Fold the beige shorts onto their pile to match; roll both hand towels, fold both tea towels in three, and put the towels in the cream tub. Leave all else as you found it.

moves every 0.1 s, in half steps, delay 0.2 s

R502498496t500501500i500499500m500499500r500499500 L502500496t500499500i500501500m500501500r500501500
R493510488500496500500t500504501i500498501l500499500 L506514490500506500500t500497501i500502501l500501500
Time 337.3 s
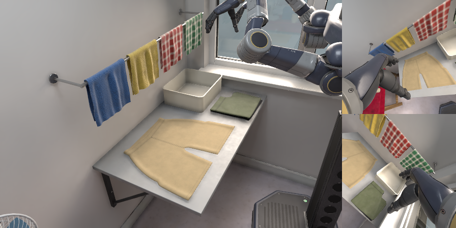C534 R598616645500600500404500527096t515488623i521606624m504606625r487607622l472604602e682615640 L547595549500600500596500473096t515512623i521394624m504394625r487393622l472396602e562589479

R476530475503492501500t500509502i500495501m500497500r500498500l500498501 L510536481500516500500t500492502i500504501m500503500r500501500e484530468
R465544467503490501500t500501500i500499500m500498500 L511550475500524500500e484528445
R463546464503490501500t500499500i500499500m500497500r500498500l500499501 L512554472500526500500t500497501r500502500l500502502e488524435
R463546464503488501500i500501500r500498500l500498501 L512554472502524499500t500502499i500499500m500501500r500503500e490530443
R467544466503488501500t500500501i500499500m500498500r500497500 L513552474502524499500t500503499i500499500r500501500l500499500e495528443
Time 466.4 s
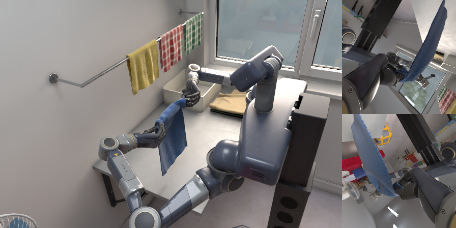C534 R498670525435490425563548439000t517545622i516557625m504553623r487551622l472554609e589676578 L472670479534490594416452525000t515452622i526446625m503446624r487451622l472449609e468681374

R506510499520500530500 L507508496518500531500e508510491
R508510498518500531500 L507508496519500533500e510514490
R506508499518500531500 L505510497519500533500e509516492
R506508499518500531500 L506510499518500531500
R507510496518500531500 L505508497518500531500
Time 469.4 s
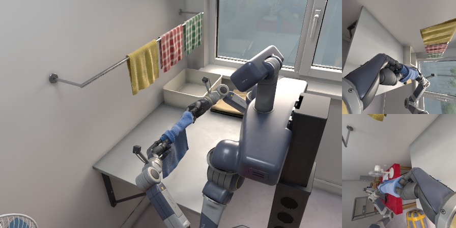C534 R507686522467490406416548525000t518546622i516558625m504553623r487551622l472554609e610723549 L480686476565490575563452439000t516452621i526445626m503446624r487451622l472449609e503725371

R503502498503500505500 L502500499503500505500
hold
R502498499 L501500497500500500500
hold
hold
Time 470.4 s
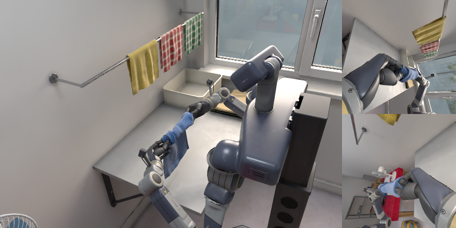C534 R508687522468493406410533528000t518546622i516558625m504553623r487551622l472554609e610728543 L481687476566493575569467436000t516452621i526445626m503446624r487451622l472449609e508730374

hold
hold
hold
hold
hold
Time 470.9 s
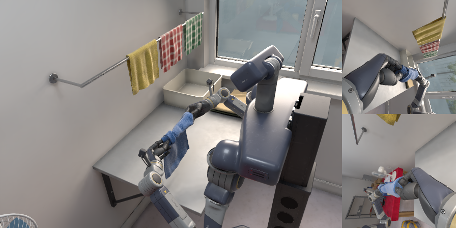C534 R508687522468493406410533528000t518546622i516558625m504553623r487551622l472554609e610728543 L481687476566493575569467436000t516452621i526445626m503446624r487451622l472449609e508730374

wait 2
R518530492e515516461 L518528492
R533556485 L533554485
R530544487 L531544486
R517526493 L518526492
R510520497 L510522497
R509518495503500501500e482520462 L507522496
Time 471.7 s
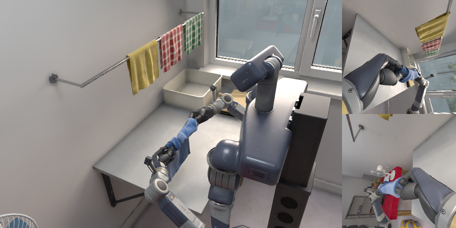C534 R512695520467492406410533528000t518546622i516558625m504553623r487551622l472554609e613733530 L486695474566493575569467436000t516452621i526445626m503446624r487451622l472449609e522736378

R509516495e427550422 L510520494
R511520496e398552404 L513516495501502502500e509484467
R509524495499500498500e421530423 L510516497e477436396
R505522497e447512448 L504522495500500500500e468418385
R505522497e453508458 L504524495499498498500e489452442
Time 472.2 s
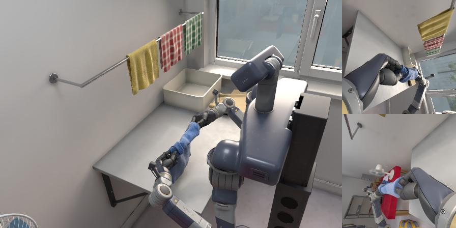C534 R515701519467493406410532529000t518546622i516558625m504553623r487551622l472554609e600742513 L488701473567493574569467435000t516452621i526445626m503446624r487451622l472449609e528736378

R505524497e458502464 L502524499
R501526502503498498500e474502478 L498526504497500502500
R494526506e493500495 L494526506495500503500
R488526507506500499500e507500508 L488524507
R484524512506500499500e513500518 L483524510498500504500
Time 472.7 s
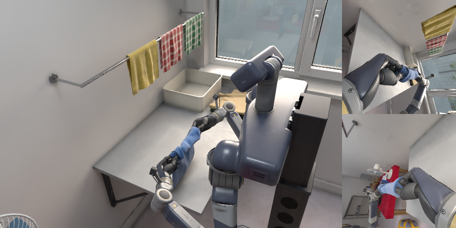C534 R515708519467494406410534529000t518546622i516558625m504553623r487551622l472554609e587744501 L488708473566494575569466436000t516452621i526445626m503446624r487451622l472449609e525726363

R482522513503500498500e512498521 L481522511496500505500
R482520513502500496500e510498522 L481522511495498503500
R480520514504500495500e510500525 L479522512496498500500
R478522513e512498528 L478522513496500500500
R476522514503502498500 L476522514494500501500
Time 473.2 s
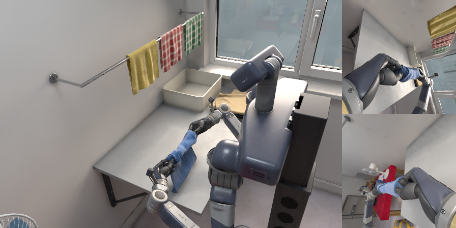C534 R510715521468498405411535530000t518546622i516558625m504553623r487551622l472554609e589744505 L483715476566498575570466437000t516452621i526445626m503446624r487451622l472449609e521727365

R475522517502502496500 L474520515
R473522518504500495500 L472520516497500502500
R472520519504502495500 L472520519494500501500
R470520520502502496500 L469520518
R470520520502500496500 L469520518496498500500
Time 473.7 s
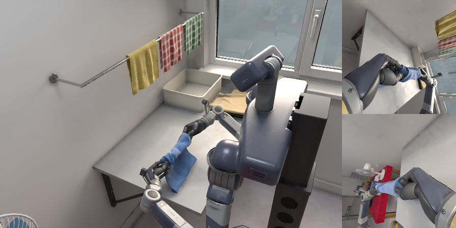C534 R503721526468502405412537531000t518546622i516558625m504553623r487551622l472554609e593743515 L476721480566502575570463439000t516452621i526445626m503446624r487451622l472449609e513727369

R470520520502502496500 L469520518496498500500
R472520519502502496500 L471522517495498503500
R472520519502502496500 L471522517495500503500
R472520519504502495500 L471520517496500500500
R472522516 L472520516496498500500
